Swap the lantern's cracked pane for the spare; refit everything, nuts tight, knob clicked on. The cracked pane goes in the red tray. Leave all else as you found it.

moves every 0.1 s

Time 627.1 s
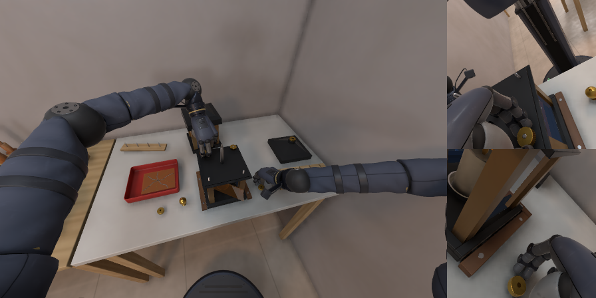C545 R538645337501600504454497589034t515522624i524571625m506571625r490540566l479539559e615558289 L477604350500600500455500590016t512470624i524438625m505439624r490460559l479460554e418548314 E500545

Rt500501500 L499500499500446500500t506490498i498504499m500502500l500499498
L499500499500446500500t505492499i499503500m500501500r499499498e452489477
L499500499500445499500t504492499m501500500l500499499e457483475
L499500499500447499500t504491498m501501499r499498499
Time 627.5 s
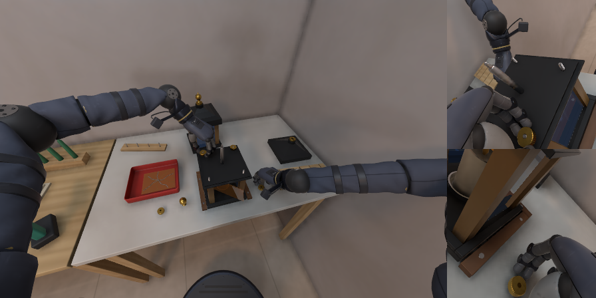C545 R538645337501600504454497589034t515522624i524571625m506571625r490540566l479539559e615559289 L477604350499600500403499523019t514471624i524436625m506438625r490458556l478459551e399544306 E500545

L500501499500452499500t504493498i499503499r500499500e477473479
L500501499500456499500t504495499i499503499m500501500r500500501l501500501
L500500498500462499500t504496499i499502499r500501503l501501502
L501501498500470499500t504492498i499505498m500502499e509460491
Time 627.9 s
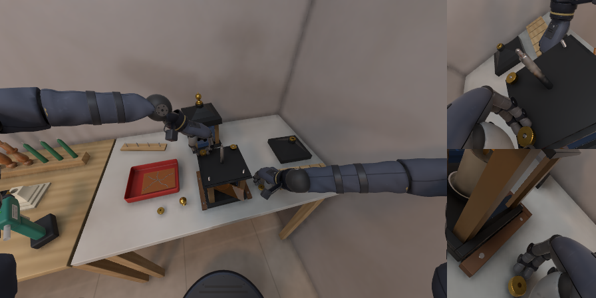C545 R538645337501600504454497589034t515522624i524571625m506571625r490540566l479539559e615558289 L477604350500600500408500460020t515471624i524436625m506437625r490458557l479459552e393531299 E500545

L502501499500476500500t503488497i499507498m500505498r500500501
L501501500500478500500t502485496i499507498m500506498r500499499l500500499e530452494
Rt501500500 L501500500500478500500t503479493i499509497m499509497r500499498l500499499e537452494
L500500499500479500500e532463494
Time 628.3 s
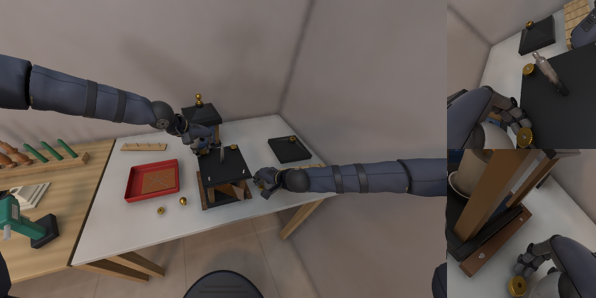C545 R538645337501600504454497589033t515522624i524571625m506571625r490540566l479539559e616558289 L477604350500600500427500432018t516471624i524437625m506438624r490458558l478459552e404512296 E500545

L500501499500479500500t503480493m500508497l500499499e516484498
Rt501500500 L500501499500478500500t503482494m500507497r500499499e500503502
L500500500500478500500t502483495i498508498e492514506
L501500500500478499500t502484495e491518507
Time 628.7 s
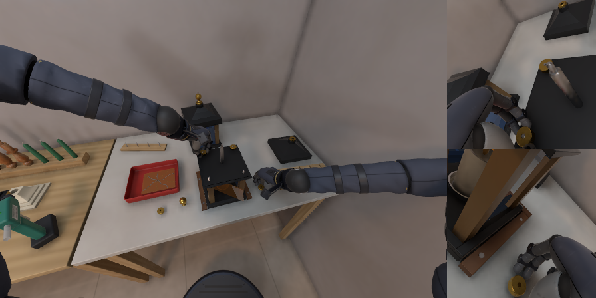C545 R538645337501600504454497589034t515522624i524571625m506571625r490540566l479539559e615559289 L477604350500600500451500413017t515470624i524437625m506438624r490457556l478458551e406511296 E500545

L501501500500470500500e493524512
L501501500500458500500t502486496i499507498m500506498e505526518
Rt501500501 L500500501500450500500
L500500501500447500500
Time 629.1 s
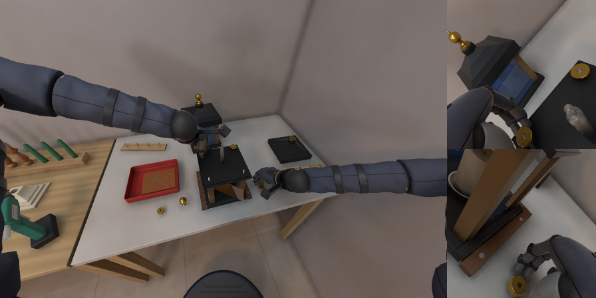C545 R538645337501600504454497589034t515522624i524571625m506571625r490540566l479539559e616558289 L477604350501600500505500400018t516470624i524437625m506438624r490457556l478458551e409520303 E500545

L501501500500446500500e546500517
L501501500500447500500t501487496i499506498m500505498
L500501501499447501500e547501511
L500501501499447501500t501488497
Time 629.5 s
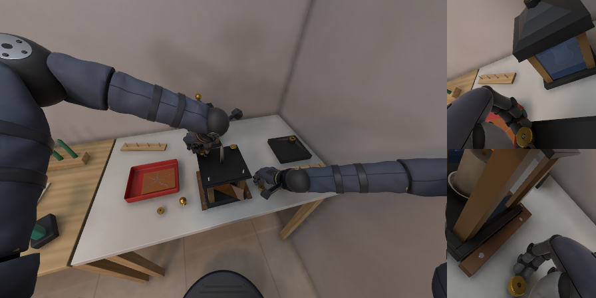C545 R538644337501600504454497589033t515523625i524571625m506571625r490540566l479539559e615558289 L477604350501600500574500432018t515471624i524437625m506438624r490457556l478458551e427520309 E500545

Rt501500500 L500500500500447500500t501487496e537510509
L500500500500447500500t502485496i499506498m500506498
L500501500499447500500t502484496i499507498
L500501500499448500500t502485496e518520507
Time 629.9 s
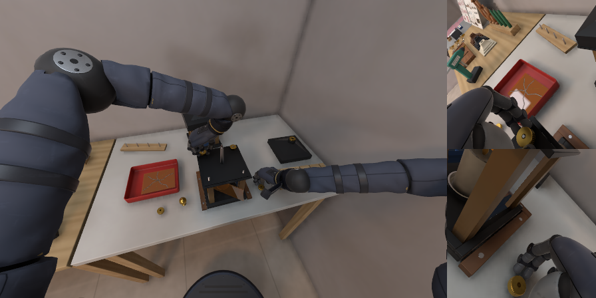C545 R538645337501600504454497589033t515523625i524571625m506571625r490540566l479539559e615558289 L477604350500600501600500495018t515470624i524437625m506438624r490457556l478458551e440526313 E500545

Rt501499499 L500500500500461500500t501493498i499503499m500503499
L500500500500482500500t500501500i499500500m499500500
Lt500502500i500498500m500498500
Lt500503500i500497500m500497500
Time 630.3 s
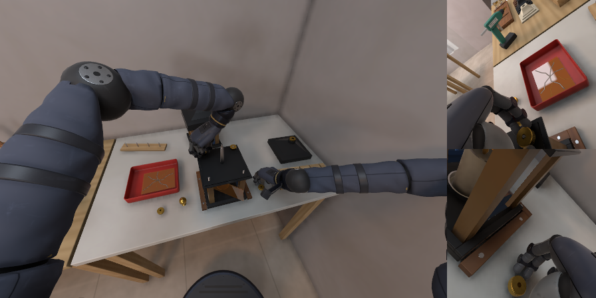C545 R538645337501600504454497589034t515522624i524571625m506571625r490540566l479539559e615558289 L477604350500600500592500539021t515472624i524436625m505437625r490457556l478458551e443530314 E500545

L500500500t500503500i500496500m500496500
Rt501500501 Lt500503500
Li500498500m500497500r500501502l500501501
Rt500500501 Li500498500r500502506l501502505
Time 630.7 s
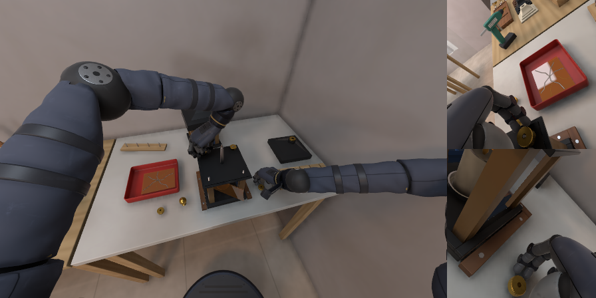C545 R538645337501600504454496589034t515522624i524571625m506571625r490540566l479539559e615558289 L477604350500600500592500539027t515475624i524432625m505433625r490457556l478458551e443530314 E500545

L500500501500513500500m501498500r500501504l500501503
L500500501500534500500r500503504l501502505
L500500500500548500500r500502504l500501504e485480493
L500500499500552500500r500501505
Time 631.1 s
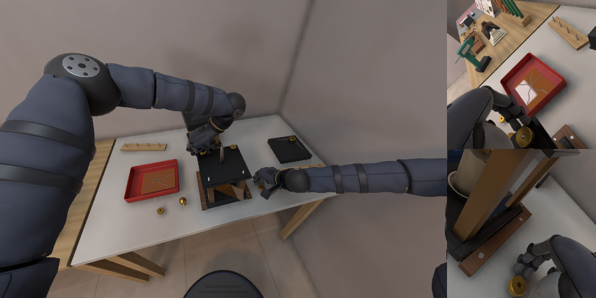C545 R538645337501600504454497589034t515522624i524571625m506571625r490540566l479539559e615558289 L477604350500600500600500498030t515476624i524431625m506431625r490460563l479461557e439526312 E500545

L499500500500553500500e469490494
L500500500500553500500l501500501
L500500501501552500500
L500499500501552500500
